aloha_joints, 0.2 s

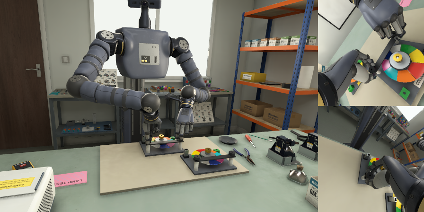R joints 48 34 -68 88 92 -92 -101, 405 -132 80, 0 -1 -100, -86 51 -1, 19, tips 14 29 125, 25 62 127, 7 65 126, -10 40 66, -21 39 60. L joints 21 25 -51 112 22 -69 17, 436 20 80, 0 0 -100, -76 65 0, 21, tips 15 -28 125, 24 -63 126, 6 -65 125, -10 -40 66, -22 -39 60. Torso joints 778. Base. Camera 1148 -489 444, -85 46 -24, 47 88 3
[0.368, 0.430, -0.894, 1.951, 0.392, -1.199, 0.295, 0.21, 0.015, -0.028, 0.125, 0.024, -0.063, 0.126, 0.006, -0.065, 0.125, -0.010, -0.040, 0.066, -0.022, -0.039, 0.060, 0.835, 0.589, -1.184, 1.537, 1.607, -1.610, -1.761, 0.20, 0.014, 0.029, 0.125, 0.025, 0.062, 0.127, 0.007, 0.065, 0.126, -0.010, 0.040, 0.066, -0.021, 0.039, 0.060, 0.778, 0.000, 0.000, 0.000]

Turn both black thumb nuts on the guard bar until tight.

[0.543, 0.517, -0.982, 1.833, 0.893, -1.077, -0.261, 0.05, 0.015, -0.035, 0.124, 0.023, -0.061, 0.125, 0.006, -0.062, 0.125, -0.010, -0.040, 0.065, -0.022, -0.039, 0.060, 0.709, 0.714, -1.068, 1.675, 1.581, -1.353, -1.380, 0.03, 0.017, 0.048, 0.119, 0.023, 0.054, 0.123, 0.006, 0.055, 0.122, -0.010, 0.040, 0.063, -0.020, 0.039, 0.057, 0.776, 0.000, 0.000, 0.000]
